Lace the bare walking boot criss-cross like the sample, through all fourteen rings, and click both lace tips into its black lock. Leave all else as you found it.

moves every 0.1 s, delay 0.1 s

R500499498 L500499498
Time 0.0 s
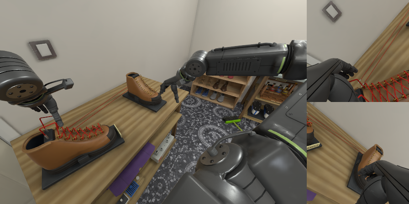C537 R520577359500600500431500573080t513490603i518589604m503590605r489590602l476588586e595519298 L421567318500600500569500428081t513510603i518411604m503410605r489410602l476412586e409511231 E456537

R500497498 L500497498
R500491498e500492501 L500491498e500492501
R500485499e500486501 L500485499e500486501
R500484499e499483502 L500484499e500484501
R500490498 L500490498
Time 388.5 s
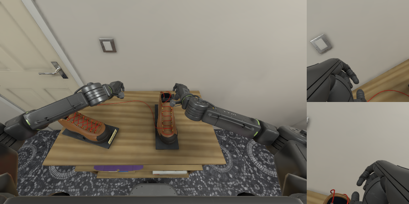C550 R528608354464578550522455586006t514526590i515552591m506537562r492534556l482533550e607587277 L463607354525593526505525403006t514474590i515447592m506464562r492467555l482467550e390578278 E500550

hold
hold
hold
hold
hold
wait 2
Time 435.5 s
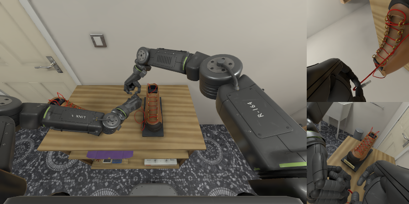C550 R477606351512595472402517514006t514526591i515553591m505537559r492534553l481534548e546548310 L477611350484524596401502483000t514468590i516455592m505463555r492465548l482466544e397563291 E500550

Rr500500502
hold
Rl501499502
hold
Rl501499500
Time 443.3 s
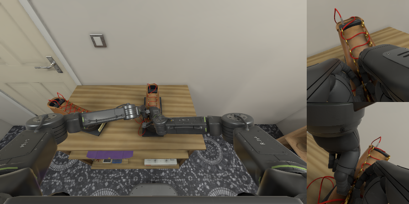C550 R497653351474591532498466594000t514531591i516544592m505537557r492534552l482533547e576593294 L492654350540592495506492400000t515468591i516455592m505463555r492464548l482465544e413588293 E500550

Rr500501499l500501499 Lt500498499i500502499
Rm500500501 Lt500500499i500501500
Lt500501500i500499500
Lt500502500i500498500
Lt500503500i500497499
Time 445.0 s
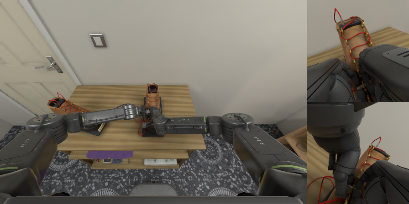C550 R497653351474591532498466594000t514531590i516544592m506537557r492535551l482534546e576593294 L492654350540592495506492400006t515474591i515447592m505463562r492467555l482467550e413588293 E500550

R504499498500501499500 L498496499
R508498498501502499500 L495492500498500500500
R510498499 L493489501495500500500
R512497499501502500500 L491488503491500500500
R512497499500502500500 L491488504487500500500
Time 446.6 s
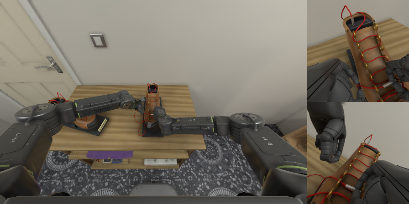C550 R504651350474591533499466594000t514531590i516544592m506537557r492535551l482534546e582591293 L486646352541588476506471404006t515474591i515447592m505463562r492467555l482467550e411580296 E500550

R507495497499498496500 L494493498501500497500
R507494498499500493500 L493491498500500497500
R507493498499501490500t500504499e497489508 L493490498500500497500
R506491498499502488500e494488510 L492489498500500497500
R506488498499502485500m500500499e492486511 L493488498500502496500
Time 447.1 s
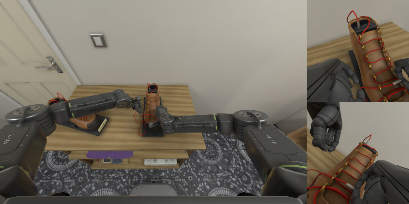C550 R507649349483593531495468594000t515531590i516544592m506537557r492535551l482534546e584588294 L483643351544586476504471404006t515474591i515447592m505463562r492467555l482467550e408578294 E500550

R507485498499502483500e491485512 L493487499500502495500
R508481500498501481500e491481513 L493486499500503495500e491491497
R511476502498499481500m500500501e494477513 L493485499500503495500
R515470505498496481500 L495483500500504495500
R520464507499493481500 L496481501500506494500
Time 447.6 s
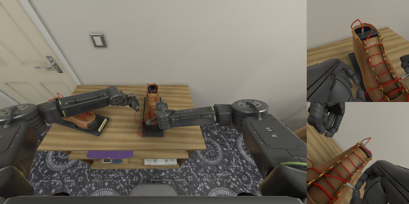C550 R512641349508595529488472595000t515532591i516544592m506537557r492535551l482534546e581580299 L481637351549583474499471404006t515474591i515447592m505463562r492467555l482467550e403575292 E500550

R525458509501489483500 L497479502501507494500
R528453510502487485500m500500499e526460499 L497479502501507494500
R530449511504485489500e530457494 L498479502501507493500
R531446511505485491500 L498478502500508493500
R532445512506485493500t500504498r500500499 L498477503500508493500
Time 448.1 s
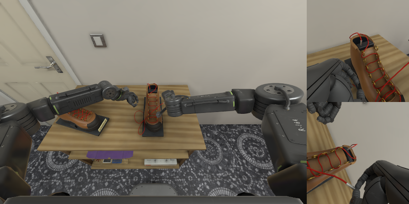C550 R524621354524590535465475590000t515532591i516544592m506537556r492535551l482534546e590564300 L479628352555578470486473405006t515474591i515447592m505463562r492467555l482467550e400572291 E500550

R532445512507486495500i501496498m500500499l500500499 L498477503500508493500
R533445511507487496500t501505498r500501498 L501479503501508493500
R534446510506489497500m500501499e532470472 L503480502501508493500
R536446509504493498500m500501499l500500499e527470472 L505481502501508492500
R537447509503496499500e525472471 L506481502500508492500
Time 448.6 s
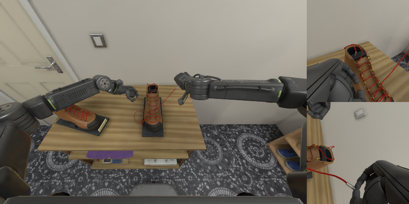C550 R539597360523585548445470578000t515532591i516543592m506537555r492536549l482534545e606549289 L479619354558572463471476407006t515474591i515447592m505463562r492467555l482467550e399572290 E500550

R538447508 L509483502500508492500
R538447508 L512484503500507492500
R539448508500500500500 L514486503500507492500
R540448508 L515487502500507492500
R540448508 L515487502501507492500
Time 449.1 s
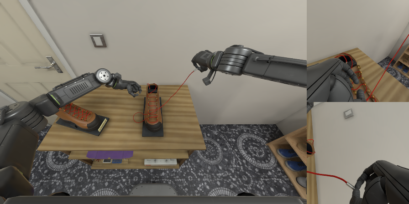C550 R556574364522584550443469576000t515532591i516543592m506538555r492536548l482534544e616538276 L484611356562565456458480412006t515474591i515447592m505463562r492467555l482467550e403574293 E500550

R539448508 L516487502501507491500
R538447507e504485486 L517487502500507491500
R538447507e502485489 L518488501500507492500
R538447507e500486492 L518488501500507492500
R539448508 L518488501500507492500
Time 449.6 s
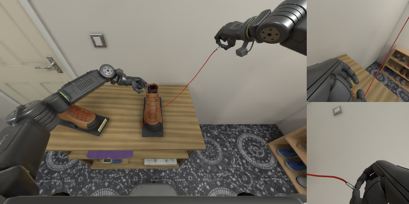C550 R574550368522584550443469576000t515532591i516543592m506538555r492536548l482534544e619532268 L492605357564557449446486417006t515474591i515447592m505463562r492467555l482467550e409577296 E500550

R539448508 L517488502500507491500
R538448507 L517488502500507491500
R537448507 L516489502501506492500
R537448507 L514490501501506493500
R538447507 L513490501500505494500
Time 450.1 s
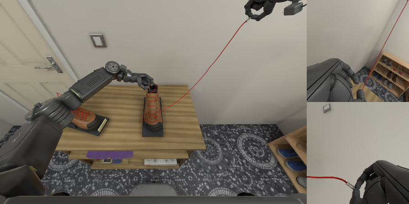C550 R591527372522584550443469576000t515532591i516543592m506538555r492536548l482534544e617527267 L499600358565548442436494423006t515474591i515447592m505463562r492467555l482467550e418579300 E500550

R537448507e479477516 L512491501500505494500
R534453506 L509492500500504495500
R529459505 L506495500
R520470503 L504496499500502498500
R512480502 L503496499500502498500
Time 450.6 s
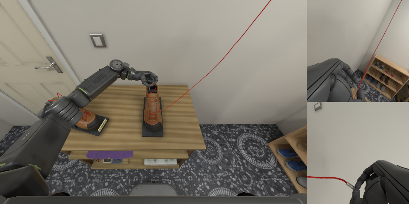C550 R607506375521584550443469576000t515532591i516543592m506538555r492536548l482534544e609518274 L504597358565544437431499428006t515474591i515447592m505463562r492467555l482467550e425579303 E500550

R506490501 L502497499500501498500
hold
Rt500504498i500498499
R498499498t500503498m500499501r500499501l501500501
hold
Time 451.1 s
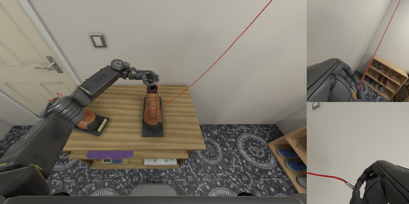C550 R610503376522584550443469576000t515532591i516544592m506538555r492536548l482534544e604515277 L505596358565542437430500429006t515474591i515447592m505463562r492467555l482467550e426579303 E500550

Rm500499502r500499502l501500502
hold
R497499498 L498499498
R496499498 L497499498
hold
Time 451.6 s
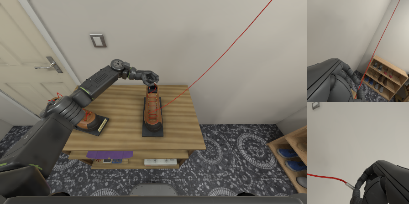C550 R610503376522584550443469576000t515532590i516544592m506536557r492535551l482534546e604515277 L505596358565542437430500429006t515474591i515447592m505463562r492467555l482467550e426579303 E500550

hold
hold
hold
hold
hold
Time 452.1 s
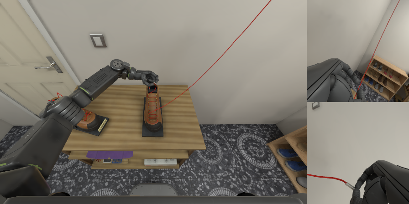C550 R609503376522584550443469576000t515532590i516544592m506536557r492535551l482534546e604515277 L505596358565542437430500429006t515474591i515447592m505463562r492467555l482467550e426579303 E500550

hold
hold
hold
hold
hold
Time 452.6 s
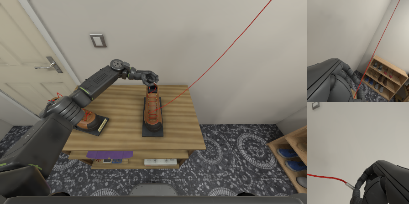C550 R609503376522584550443469576000t515532590i516544592m506536557r492535551l482534546e604515277 L505596358565542437430500429006t515474591i515447592m505463562r492467555l482467550e426579303 E500550

hold
hold
hold
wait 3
R488506495501497498500
R477514493502494496500
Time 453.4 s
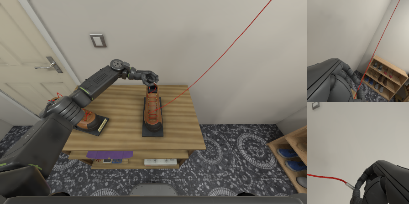C550 R609503376522584550443469576000t515532590i516544592m506536557r492535551l482534546e604515277 L505596358565542437430500429006t515474591i515447592m505463562r492467555l482467550e426579303 E500550

R465522490504491493500
R457527488505489491500e521516484
R451531487505488490500
R448533486505487489500t501504498i501497498
R447534487505487489500r500500499l500500499
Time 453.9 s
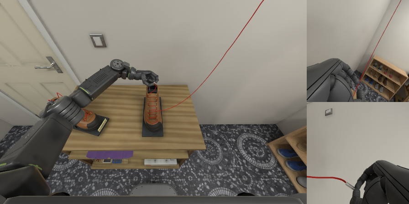C550 R595512373524578558431472567000t515532590i516544592m506536557r492535551l482534546e613521270 L505596358565542437430500429006t515474591i515447592m505463562r492467555l482467550e426579303 E500550

R447534487505486489500i500496498m500501499
R447534487505486490500t501505498m500501498r500501498e504508499
R448535487505486490500l500500499
R449535486505488490500
R451537486505489491500m500500499
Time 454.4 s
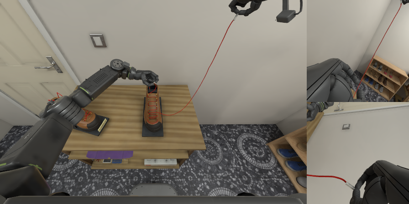C550 R572527368524569568415481549000t515532591i516544592m506537555r492535549l482534545e617526268 L505596358565542437430500429006t515474591i515447592m505463562r492467555l482467550e426579303 E500550

R454540486505492495500
R459544486505496499500
R464547485505500503500t501504498
R467550484505503506500t501504497
R469552484505505508500
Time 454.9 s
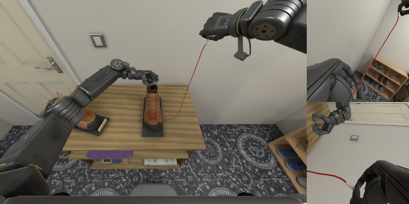C550 R553546363523561576410484540000t515533591i516544592m506537554r492535549l482534544e617531270 L505596358565542437430500429006t515474591i515447592m505463562r492467555l482467550e426579303 E500550

R470552484505506508500e495525517
R471552485505506508500
R470551484506506508500 L500500498
R470551484506506509500 L509503496e505499502
R471550484506506509500 L519507492
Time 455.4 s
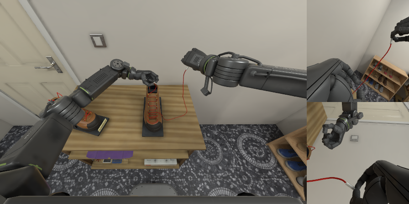C550 R539570357523558578416470546000t515532590i516543592m506537554r492535549l482534544e616543277 L505596358565542437430500429006t515474591i515447592m505463562r492467555l482467550e426579303 E500550

R474546486505505508500 L528511489
R477541487504505507500 L532513486
R482530490503504505500e485526514 L530513485
R488520492503503503500e488517510 L524511486
R493510495502501502500t501504498 L515508489
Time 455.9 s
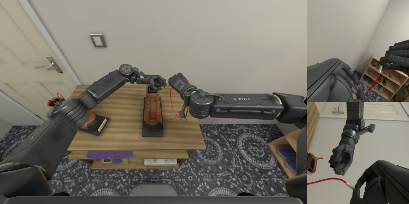C550 R528589351522555580425457550000t515532590i516543592m506537554r492535549l482534544e608560286 L516601354565542436430500429006t515474591i515447592m505463562r492467555l482467550e430582303 E500550

Rt500503499i500498499m500500501 L509504492
Rm500500502r500500501l500500501 L504501495
hold
Rr500499502
hold
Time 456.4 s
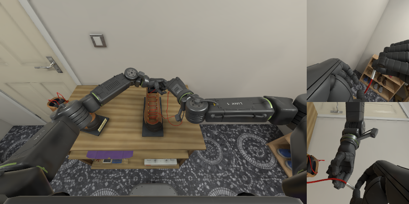C550 R527592351522554581426455550000t514532591i516544592m506537556r492535549l482534545e607562287 L521603351565542437430500429006t515474591i515447592m505463562r492467555l482467550e431584303 E500550

hold
hold
R500499499
R501499500
R502500500
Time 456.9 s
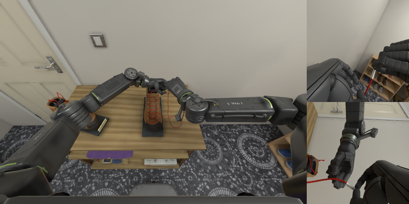C550 R527592351522554581426455550000t514532591i516544592m506537556r492534551l482534545e607562287 L521603351565542437430500429006t515474591i515447592m505463562r492467555l482467550e431584303 E500550

R501500500
hold
hold
hold
hold
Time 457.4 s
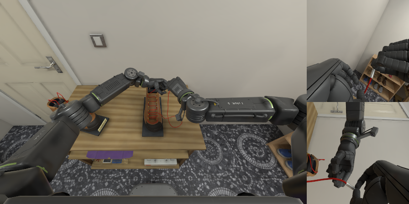C550 R527592351522554581426455550000t514532591i516544592m506537556r492534551l482534545e607562287 L521603351565542437430500429006t515474591i515447592m505463562r492467555l482467550e431584303 E500550

hold
hold
hold
hold
hold
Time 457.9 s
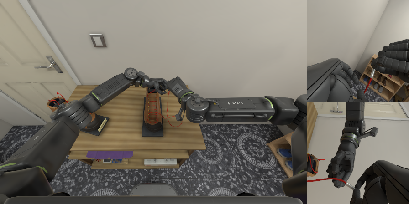C550 R527592351522554581426455550000t514532591i516544592m506537556r492534551l482534545e607562287 L521603351565542437430500429006t515474591i515447592m505463562r492467555l482467550e431584303 E500550

L501501496
L502502494
L503504491
L503504490
L503504491
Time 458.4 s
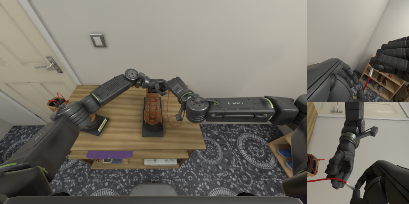C550 R527592351522554581426455550000t514532591i516544592m506537556r492534551l482534545e607562287 L522604350565542437430500429006t515474591i515447592m505463562r492467555l482467550e431585302 E500550

Ri501497498m500499501l500500501 L502503494
L501501496
hold
hold
hold
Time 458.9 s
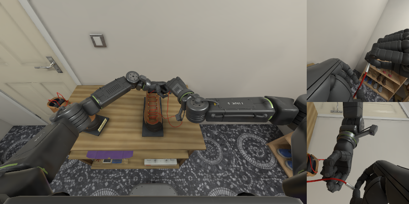C550 R527592351522554581426455550000t515532591i516544592m506536557r492534551l482534546e607562287 L523605348565542437430500429006t515474591i515447592m505463562r492467555l482467550e430586301 E500550

Lt500495500i500505500
hold
Li501505500
Lt500497500i501505500
Li501505500
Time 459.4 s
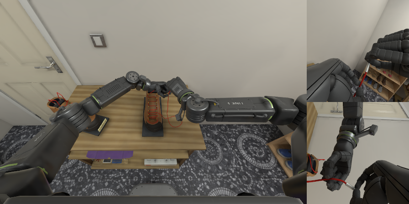C550 R527592351522554581426455550000t515532591i516544592m506536557r492534551l482534546e607562287 L523605348565542437430500429000t515469591i515452592m505463562r492467555l482467550e430586301 E500550

Lt500497500i500505499
Lt500496500i500505499
Lt500495499i501505498
Lt500495499i501505498
Lt500497498i501504498
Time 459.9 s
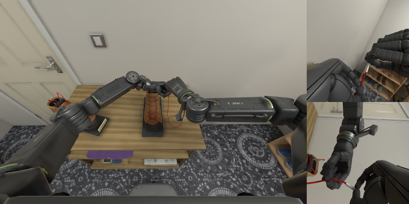C550 R527592351522554581426455550000t515532591i516544592m506536557r492534551l482534546e607562287 L523605348565542437430500429000t515467592i516456593m505463562r492467555l482467550e430586301 E500550

Lt501494496i501506496m500500498r500500498l500500498
Lm500500497
Lr500500497l501500498
Lm500500497l501500498
Lt500494497r500500498
Rt501501499i500498499 Lm500500497r500500498l500500498
Rt500501500i500499500 Lr500500498l500500498
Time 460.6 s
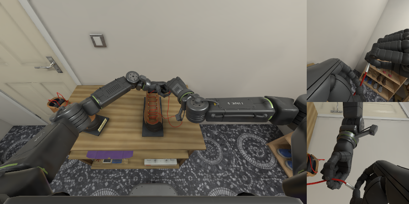C550 R527592351522554581426455550000t515532591i516544592m506536557r492534551l482534546e607562287 L523605348565542437430500429000t515467591i516457592m505463557r492467552l483467547e430586301 E500550

Rt500499500i500501500 Lm500500498r500500498
Rt500498500i500502500 Lm500500498l500499499
Rt500497500i500503500 Lr499499499
Rt500493500i499508500m500500502r500500502l500500501 Ll500499499
Rt500495500m500500504l500499502
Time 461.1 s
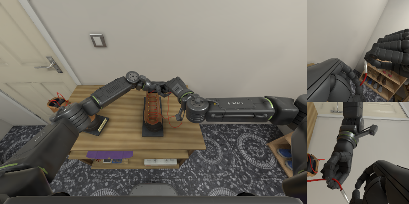C550 R527592351522554581426455550000t515530591i516546592m506536557r492534551l482534546e607562287 L523605348565542437430500429000t515466591i516457592m506463554r492466549l482466545e430586301 E500550

Rt500497500r500500503l501499502 Lr500499499l500499499
Rm500500503r500499502l501499502
Rr500500502 Lr500499499
Rl500500501
Rr500500501l500500501
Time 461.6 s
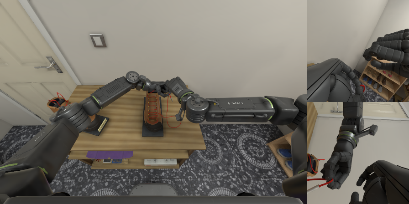C550 R527592351522554581426455550006t515526591i515552592m506536562r492534555l482533549e607562287 L523605348565542437430500429000t515466591i516457592m506463554r492465548l482465544e430586301 E500550

hold
hold
R500498497
R500496494
R500495490500500499500 L499499499502501501500
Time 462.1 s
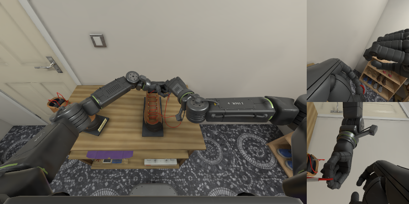C550 R527592351522554581426455550006t515526591i515552592m506536562r492534555l482533550e607562287 L523605348565542437430500429000t515466591i516457592m506463554r492465548l482465544e430586301 E500550

R500495487501499497500 L499498499504504503500
R498499486502498494500 L499497499507507506500
R496505486504496491500 L499496499510510508500
R493512486506494487500 L499495499512512509500
R491518486508492484500 L499495499513513510500
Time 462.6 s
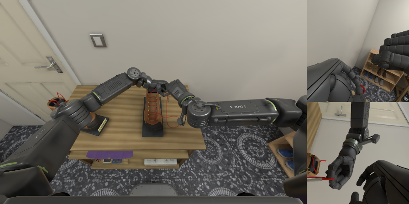C550 R527592346524550584421460546006t515526591i515552592m506536562r492534555l482533550e608562286 L522605348555553436424501435000t515466591i516457592m506463554r492465548l482465544e432583303 E500550

R490521487509491482500e493507505 L499495498514513510500
R490522487509490481500e492504506 L499495498514513510500
R489522489508490481500e492503507 L499495498514513510500
R490521491508491481500 L498495498513513511500
R490519495508491482500 L499495498513513511500
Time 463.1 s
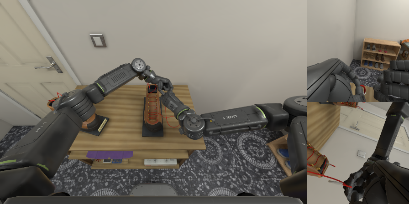C550 R522601341523531592407480530006t515526591i515552592m506536562r492534555l482533550e605565288 L521604348533573440412501452000t515466591i516457592m506463554r492465548l482465544e437575307 E500550

R492516499508492483500 L499495498513514511500e513479506
R493511501506493486500 L499496498514514510500e512477507
R495507502504495490500 L499496497514513510500e509476506
R497504502 L498496497514513510500e508476505
R498501501501499498500 L499495497513513510500e509478503
